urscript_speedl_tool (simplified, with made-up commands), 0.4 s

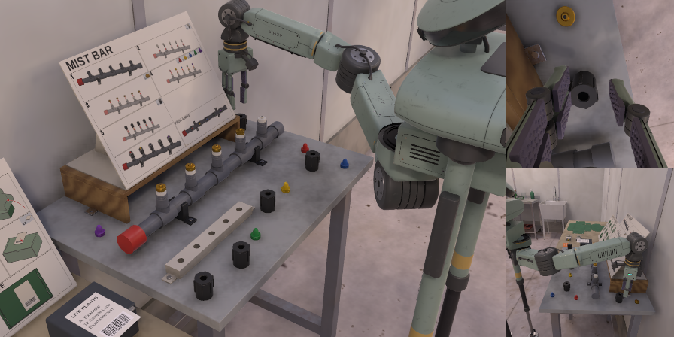R -46 714 1524, 1 100 -1, 77 0 63, 38. Base. Camera 798, 0 53 85, 100 0 0

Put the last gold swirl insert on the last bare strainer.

speedl(in_tool([0.129, -0.060, 0.077, 0.00, 0.00, 0.26]), a=5)
rq_move(174)
set_base([0.000, 0.000, 0.000])
